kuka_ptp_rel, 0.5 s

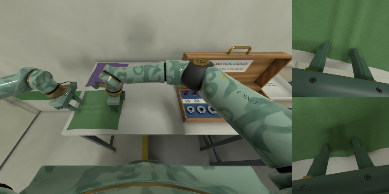R joints 90 -11 -101 72 -117 84 -32, 418 157 22, -2 14 -99, 100 3 -1, 46. L joints 85 76 -96 109 -110 80 -81, 413 362 21, 0 -22 -98, -100 -3 1, 44. Torso joints 315. Base. Head 0 54. Camera 148 0 480, 58 0 -81, 0 -100 0

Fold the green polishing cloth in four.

R: PTP_REL {A1 0.05, A2 -0.12, A3 0.02, A4 -0.20, A5 0.10, A6 0.07, A7 -0.13}
R: GRIP(37.6)
L: PTP_REL {A1 -0.08, A2 0.04, A3 -0.02, A4 -0.02, A5 0.03, A6 -0.06, A7 -0.03}
L: GRIP(39.6)
